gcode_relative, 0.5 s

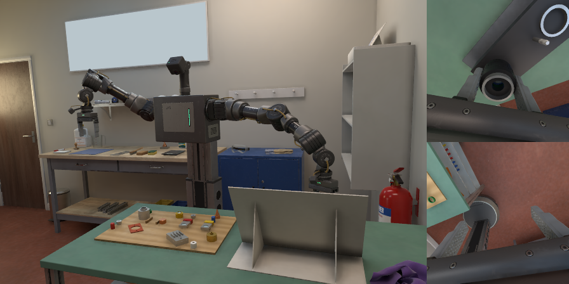R 454 -365 390, 0 0 -100, 0 -100 0, 110. L 314 826 98, 0 0 -100, -48 -88 0, 52. Base. Camera 1616 1050 557, -87 -48 -14, -48 88 -4

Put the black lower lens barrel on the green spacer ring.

T2 G91 G1 X0.3 Y0.0 Z-0.3 A0.0 B0.0 C-5.5 S63.3
